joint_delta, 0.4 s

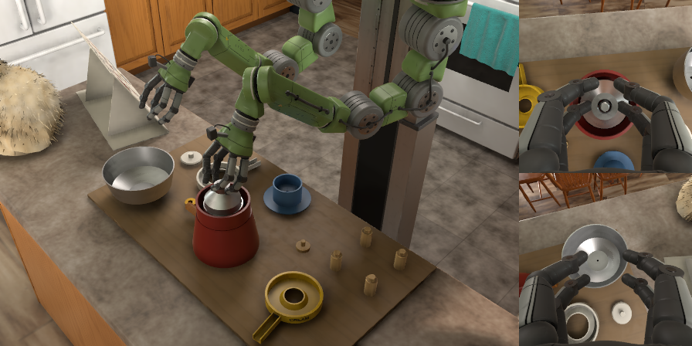R joints 7 -19 76 78 135 117 -123, 585 -285 250, 62 -18 -76, -27 -96 1, 45, tips 18 -30 146, 18 31 147, -18 31 146, -18 -30 147. L joints -19 3 68 55 134 118 -120, 631 31 218, 51 -7 -86, -13 -99 1, 18, tips 18 17 145, 18 -16 145, -18 -26 147, -18 24 147. Torso joints 795. Base. Camera 1249 840 1057, -53 -57 -63, -72 69 -1

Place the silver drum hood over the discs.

R500500500500500500500499i500500500m500500501r500500501 L500498496502503494504525t500514502i500484502m500494500r500508500 B500500500
